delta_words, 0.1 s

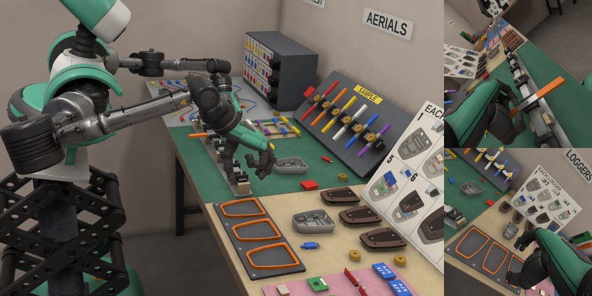R 70 498 940, 0 100 0, 95 0 30, 51, tips 16 14 124, 24 79 125, 6 80 125, -10 40 66, -21 39 60. L 26 626 1431, 2 100 -1, -31 1 95, 2, tips 18 -34 106, 19 -57 108, 6 -45 62, -10 -43 56, -22 -42 51. Base. Camera 670, 1 42 91, 100 -4 0

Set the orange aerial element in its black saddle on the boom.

R right 0 close 1t500501500i500500500m500500500l500500500 L up 2 near 1 open 1t500502500i500499500m500500500r500500500l500500500 B500500500
